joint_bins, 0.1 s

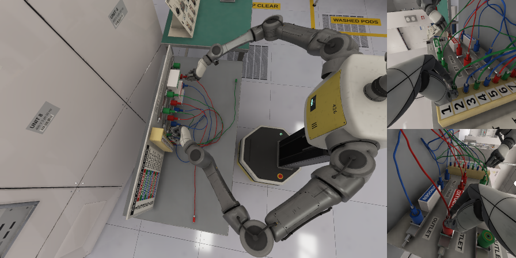R joints 39 56 -53 78 -51 17 44, 760 -260 935, 86 1 -51, -1 100 0, 0, tips 17 39 135, 18 61 136, 7 49 68, -11 47 60. L joints 62 61 -79 102 8 -14 5, 760 160 1037, 87 1 -50, -1 100 0, 0, tips 17 -40 133, 19 -62 135, 7 -48 67, -11 -46 60. Torso joints 767. Base. Camera 546 369 1877, 12 -29 -95, -98 -16 -7

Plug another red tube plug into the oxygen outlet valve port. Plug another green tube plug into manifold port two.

128 127 128 126 128 129 127 0 128 128 128 128 128 128 128 128 128 128 128 128 128 127 128 127 128 128 128 0 128 128 128 128 128 128 128 128 128 128 128 128 128 128 128 128
